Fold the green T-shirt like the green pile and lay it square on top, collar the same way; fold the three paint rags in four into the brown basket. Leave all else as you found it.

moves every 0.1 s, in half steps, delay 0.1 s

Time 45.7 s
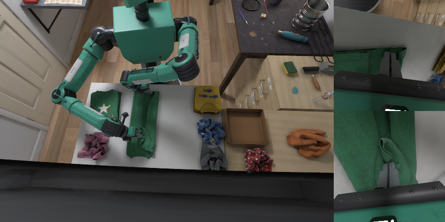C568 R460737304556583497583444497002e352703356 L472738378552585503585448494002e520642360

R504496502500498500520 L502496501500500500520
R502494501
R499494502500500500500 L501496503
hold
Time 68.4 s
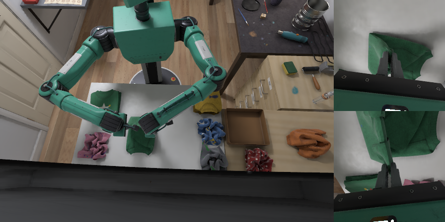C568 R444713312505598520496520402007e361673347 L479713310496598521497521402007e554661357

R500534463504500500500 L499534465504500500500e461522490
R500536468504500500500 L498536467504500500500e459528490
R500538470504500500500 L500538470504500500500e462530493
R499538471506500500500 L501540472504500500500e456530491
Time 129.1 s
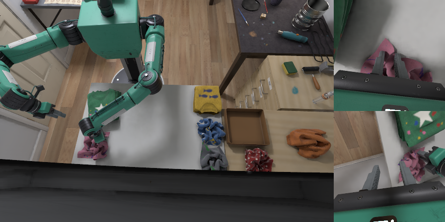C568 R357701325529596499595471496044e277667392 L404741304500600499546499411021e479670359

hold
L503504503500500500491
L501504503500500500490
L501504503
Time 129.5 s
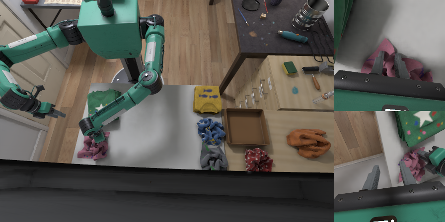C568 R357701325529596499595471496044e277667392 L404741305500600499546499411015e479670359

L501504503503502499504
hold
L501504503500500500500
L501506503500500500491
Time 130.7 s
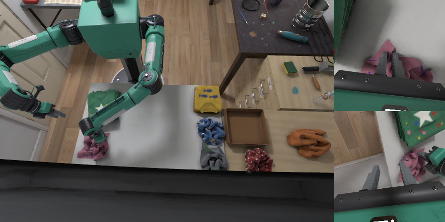C568 R357702325529596499595471496044e277667392 L404741305500600499545499411012e479671359

hold
L501504503500500500494
L501506503500500500494
L501504503502500501505
hold
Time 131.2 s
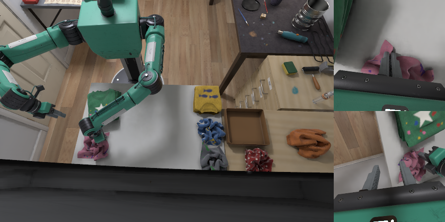C568 R357701325529596499595471496044e277667392 L404741305500600499545499411003e479671359

L503504503500500500495
hold
hold
hold
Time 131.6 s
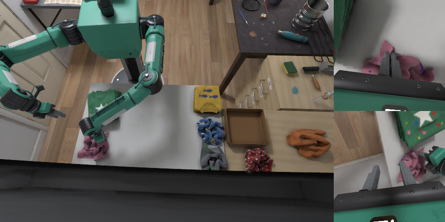C568 R357701325529596499595471496044e277667392 L404741305500600499545499411002e479671359

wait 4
L502488501
L504474502503500499500
L504456502
L506442500
L509436499500504500500
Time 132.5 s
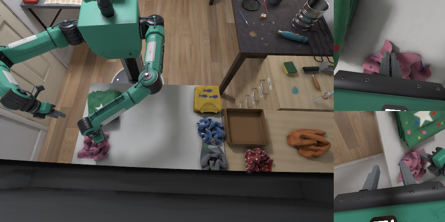C568 R357702324529596499595471496044e277667392 L405736304500600500545500411002e479668359

L512436498500506500500e498468504
L514438497500508500500
L517436496500508500500
L519438497500508500500
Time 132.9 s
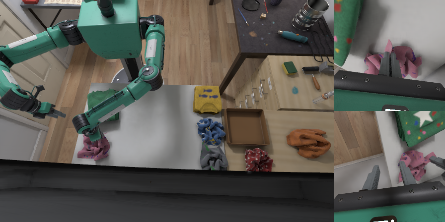C568 R357702324529596499595471496044e277667392 L407723304500600500542500409002e481661360

L520438498500508500500
L523442496500506500500
L525440497500506500500e506470507
L525442497500508500500
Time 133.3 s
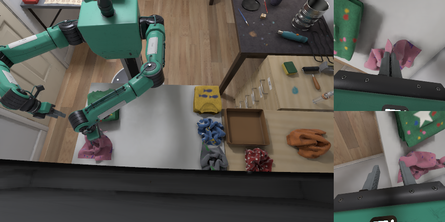C568 R357701324529596499595471496044e277667392 L411710302500600500537500407002e483656361

L525440497500508500500
L526442495500508504500
L528444494501510509500
L532446496501510509500
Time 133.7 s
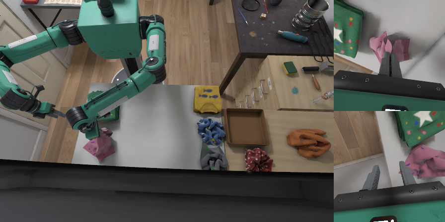C568 R357702324529596499595470496044e277667392 L416697301499600501532501405002e486650362

L533446498499508508500e523482507
L533446498499508508500e524480510
L536446497501510509500e522484509
L538450496501510509500
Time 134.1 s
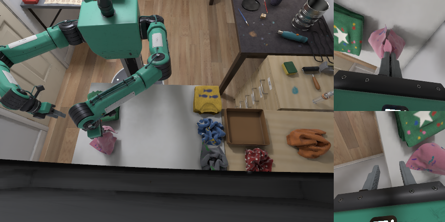C568 R357702324529596499595471496044e277667392 L422686300493600500525502403002e493646364

L536452495499508508500
L531462498500506506500
L522474500500504506500
L513486501
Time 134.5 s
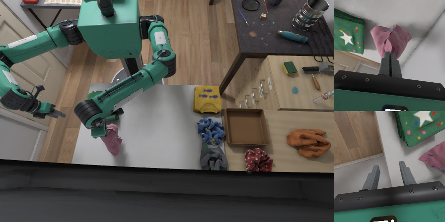C568 R357702324529596499595471496044e277667392 L429677299487599501519504402002e498643366

hold
hold
hold
hold
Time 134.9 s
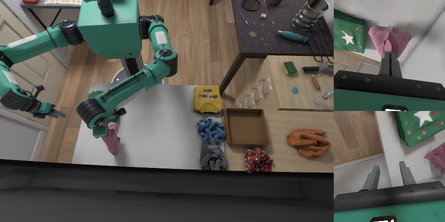C568 R357702324529596499595471496044e277667392 L431675299485599501518504402002e499643366

hold
hold
hold
hold
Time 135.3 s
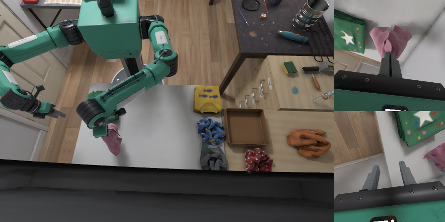C568 R357702324529596499595471496044e277667392 L431675299485599501518504402002e499643366

hold
hold
hold
hold
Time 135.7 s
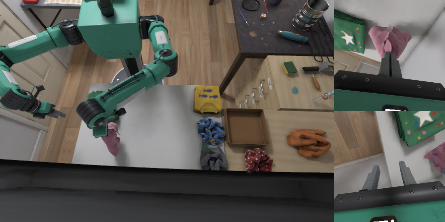C568 R357702324529596499595471496044e277667392 L431675299485599501518504402002e499643366

hold
hold
hold
hold
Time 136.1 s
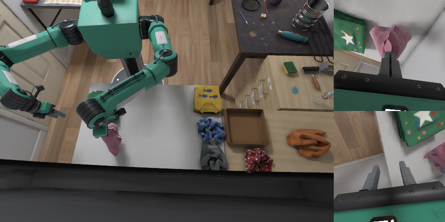C568 R357702324529596499595471496044e277667392 L431675299485599501518504402002e499643366

hold
hold
hold
hold
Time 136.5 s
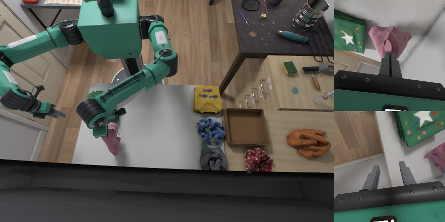C568 R357702324529596499595471496044e277667392 L431675299485599501518504402002e499643366

hold
hold
hold
hold
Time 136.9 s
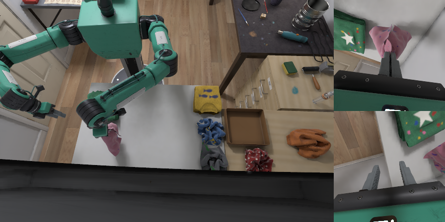C568 R357702324529596499595471496044e277667392 L431675299485599501518504402002e499643366

hold
hold
hold
hold
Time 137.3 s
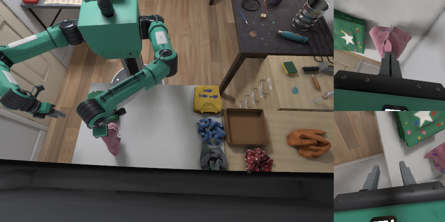C568 R357702324529596499595471496044e277667392 L431675299485599501518504402002e499643366

hold
hold
R503494503503504497500 L500490504
R503490503505510493503 L500482504501498498500
R504488502506516490500 L500472504501494498500
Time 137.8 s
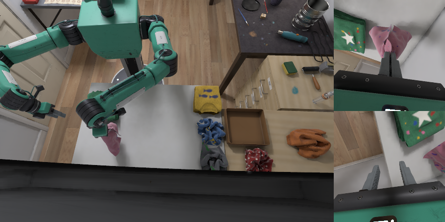C568 R357701325531595500595469494045e277667392 L431674299485599501518504402002e499643366

R506486502510520487495 L500468504501494498500
R507484503511522485500 L500464504499494497500
R507484503511522485494 L500466506499492497500
R506484502511522485500 L500466506501492498500
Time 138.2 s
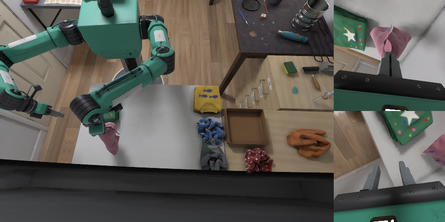C568 R358698325540592501589461478041e276667393 L430668299487599501523504403002e496640367

R506484502508522486500 L500468506501494498500e476480505
R506486500508522486500 L500468506501494498500
R506486502511522485500 L501468507499492497500
R506488500511522485500 L501470507499492497500
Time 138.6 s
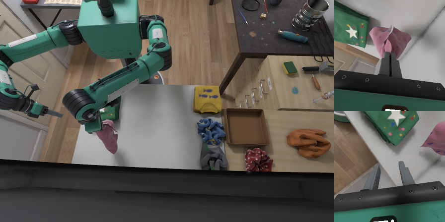C568 R359696325550587500580454461041e274669396 L430661300489599501529504404002e492636368

R508490501511522485503 L501472507502490496500
R508490501512520486500 L500470506502486496500
R508488501515518485496 L500470506501480498500
R510488502516516483500 L501470507501476498500
